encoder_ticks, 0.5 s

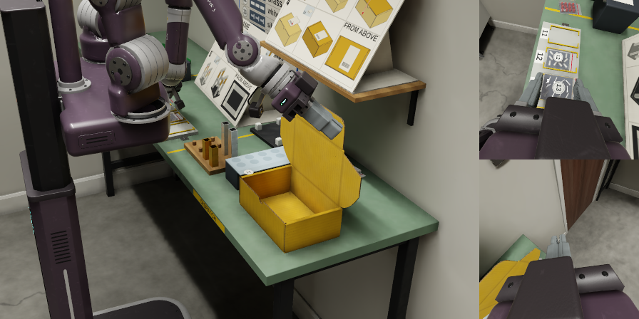R joints 53 -16 47 112 -35 -19 26, 354 -507 1154, 62 -51 -60, -64 -77 -1, 4. L joints 24 35 64 92 62 -52 12, 260 446 866, -5 74 -67, 100 6 0, 62. Torso joints 793. Base. Camera -198 -1408 1658, 33 81 -48, 93 -37 0
2650,1868,2587,3322,1648,1831,2341,4,2320,2445,2771,3090,2756,1459,2182,62,793,0,0,2048

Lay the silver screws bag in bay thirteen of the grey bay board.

2650,1868,2587,3322,1648,1831,2341,7,2333,2487,2779,3052,2742,1450,2194,58,793,0,0,2048
